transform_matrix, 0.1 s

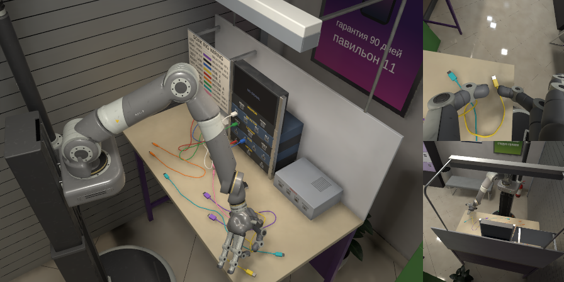R 529 -368 101, 8 -55 -83, -95 -30 11, 15, tips 0 -20 157, 30 120 161, 0 18 160, -30 122 160. Camera 146 -994 1338, 25 68 -69, 94 -35 0
matrix: 0.307 -0.949 0.077 0.529 -0.778 -0.297 -0.554 -0.368 0.549 0.111 -0.829 0.101; gripper: 0.015; thumb: 0.000 -0.020 0.157; index: 0.030 0.120 0.161; middle: 0.000 0.018 0.160; ring: -0.030 0.122 0.160

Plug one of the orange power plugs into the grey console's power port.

matrix: 0.378 -0.918 0.122 0.532 -0.742 -0.379 -0.553 -0.349 0.554 0.118 -0.824 0.117; gripper: 0.014; thumb: 0.000 -0.020 0.158; index: 0.030 0.123 0.158; middle: 0.000 0.017 0.159; ring: -0.030 0.126 0.156
